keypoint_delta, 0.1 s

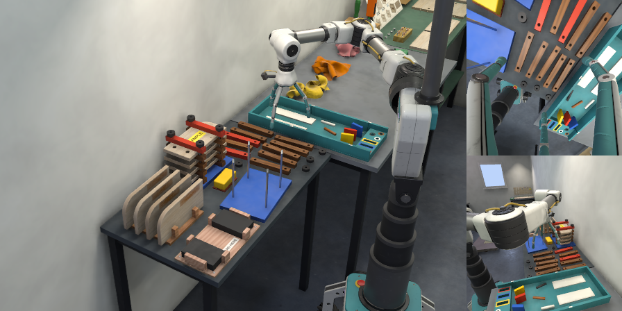R 199 1240 2062, 0 100 0, 53 0 85, 175, tips 0 -96 200, 83 48 200, -83 48 200. Base. Camera 1437, 0 57 82, 100 0 0

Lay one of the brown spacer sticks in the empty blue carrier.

R500501499t500502500i499499500m501499500 B500500500
